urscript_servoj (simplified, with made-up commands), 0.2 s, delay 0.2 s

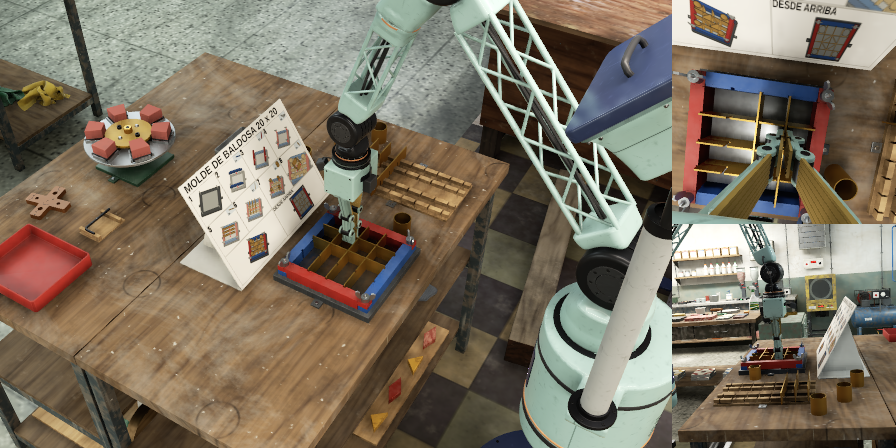R joints 4 37 122 0 20 -4, 664 -43 61, 0 0 -100, 1 -100 0, 2. Torso joints 166. Base. Camera -54 1171 1403, 39 -62 -68, -85 -53 0
servoj([0.0678, 0.6489, 2.1347, -0.0036, 0.3577, -0.0777])
rq_move(252)
set_torso([0.166])
set_base([0.000, 0.000, 0.0000])

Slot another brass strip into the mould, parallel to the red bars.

servoj([0.0675, 0.6508, 2.1340, -0.0036, 0.3565, -0.0771])
rq_move(232)
set_base([0.000, 0.000, -0.0003])
